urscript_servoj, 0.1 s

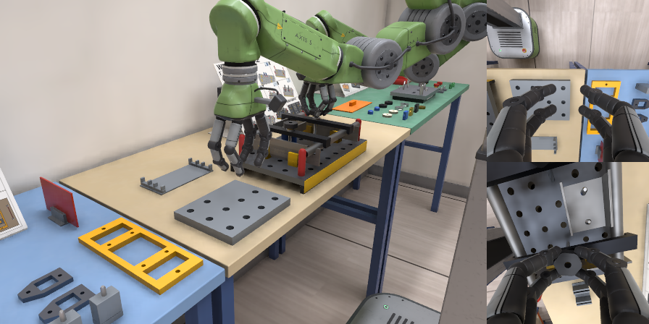R joints -35 -7 41 83 109 161 155, 403 30 1003, 0 0 -100, 98 -20 0, 19, tips 20 -17 145, 18 18 146, -18 16 146, -18 -16 146. L joints 66 -10 68 56 63 -152 -94, 254 586 1048, 0 0 -100, 1 100 0, 36, tips 18 26 146, 18 -26 146, -18 -26 146, -18 26 146. Torso joints 847. Base. Camera -172 1105 1322, 58 -72 -38, -78 -63 -1
servoj([-0.6124, -0.1149, 0.7118, 1.4486, 1.9002, 2.8056, 2.7088]) # right
rq_move(217) # right
set_thumb([0.020, -0.017, 0.145]) # right
set_index([0.018, 0.018, 0.146]) # right
set_middle([-0.018, 0.016, 0.146]) # right
set_ring([-0.018, -0.016, 0.146]) # right
servoj([1.1533, -0.1815, 1.1914, 0.9831, 1.1054, -2.6475, -1.6347]) # left
rq_move(182) # left
set_thumb([0.018, 0.026, 0.146]) # left
set_index([0.018, -0.026, 0.146]) # left
set_middle([-0.018, -0.026, 0.146]) # left
set_ring([-0.018, 0.026, 0.146]) # left
set_torso([0.847])
set_base([0.000, 0.000, 0.0000])

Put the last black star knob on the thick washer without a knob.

servoj([-0.6174, -0.1916, 0.8644, 1.3414, 1.9891, 2.7003, 2.3991]) # right
rq_move(213) # right
set_thumb([0.020, -0.019, 0.145]) # right
set_index([0.018, 0.019, 0.146]) # right
set_middle([-0.018, 0.018, 0.146]) # right
set_ring([-0.018, -0.017, 0.146]) # right
servoj([1.1554, -0.1845, 1.1924, 0.9858, 1.1063, -2.6479, -1.6360]) # left
set_thumb([0.018, 0.025, 0.146]) # left
set_middle([-0.018, -0.025, 0.146]) # left
set_ring([-0.018, 0.025, 0.146]) # left
set_base([0.000, 0.000, -0.0001])
